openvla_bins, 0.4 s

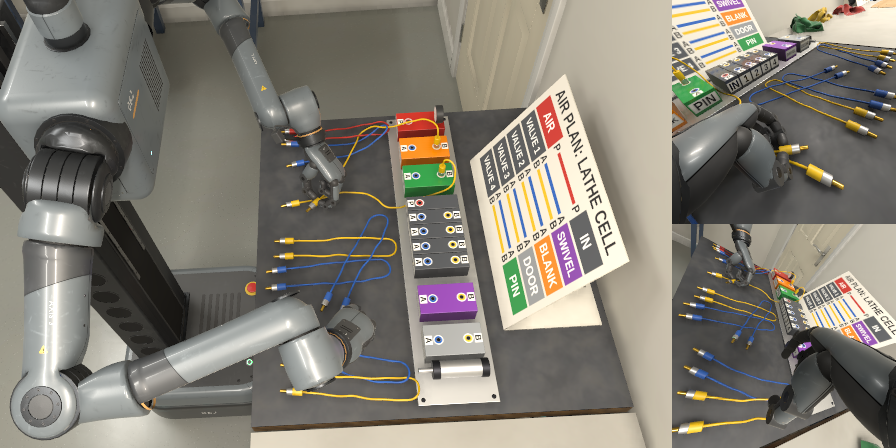R 16 210 1054, 4 54 84, 54 -72 43, 39, tips 17 9 116, 27 84 117, 6 44 75, -13 40 67. L -42 -49 1379, -26 78 57, -87 -44 22, 0, tips 16 -35 107, 25 -59 109, 6 -43 71, -13 -41 63. Base. Camera 1137, -5 -54 -84

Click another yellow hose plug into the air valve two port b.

128 128 128 128 128 128 103 128 128 128 128 128 128 128 128 128 128 128 128 128 127 126 128 128 128 1 127 134 132 128 122 133 128 128 126 128 128 126 128 128 128
